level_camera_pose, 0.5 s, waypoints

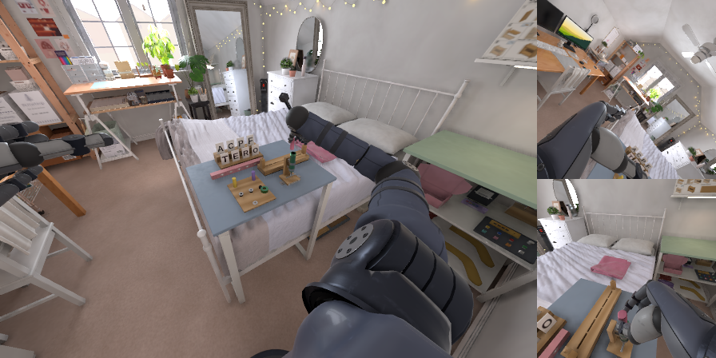R 106 354 693, -32 82 48, 83 0 55, 5, tips 15 32 124, 16 60 125, 7 45 63, -10 43 56, -22 42 51. L -245 96 195, 26 11 96, 96 -3 -26, 96, tips 15 12 123, 21 -106 124, 4 -106 125, -13 -107 122, -28 -104 102. Camera 586, 0 64 77, 100 0 0
R527588423468582548583500555005t500500500i500500500m500500500r500500500l500500500 L439524299526511596596497474096t500500500i500500500m500500500r500500500l500500500

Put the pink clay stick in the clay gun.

R529590425469582548584500554000t501511497i502489496l501500500
